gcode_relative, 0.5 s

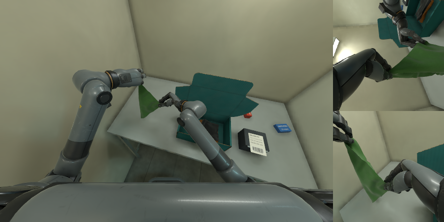R 525 35 189, 6 80 -59, 100 -2 8, 0, tips 16 38 125, 24 52 125, 6 51 125, -14 42 56. L 555 131 338, 83 -5 -55, -4 99 -15, 0, tips 14 -40 124, 24 -52 125, 6 -50 125, -13 -48 121. Base. Head 0 54. Camera 123 0 679, 58 0 -81, 0 -100 0

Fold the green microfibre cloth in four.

T1 G91 G1 X-11.0 Y1.3 Z12.0 A-6.0 B-1.5 C1.5 S0.0
T2 G91 G1 X-6.2 Y15.3 Z-9.1 A-2.8 B7.4 C9.3 S0.2
